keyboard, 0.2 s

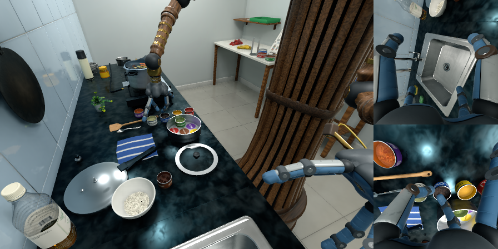R -181 543 912, 0 100 0, 89 0 -46, 14, tips 0 -17 179, 147 0 157, 0 17 179, -147 0 157. L 218 360 181, -77 63 -10, 10 26 96, 195, tips 0 110 179, 110 0 179, 0 -110 179, -110 0 179. Base. Camera 619, -2 59 81, 100 4 0

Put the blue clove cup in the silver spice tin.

R> f15 x7 thumb 0 5 0 middle 0 -5 0
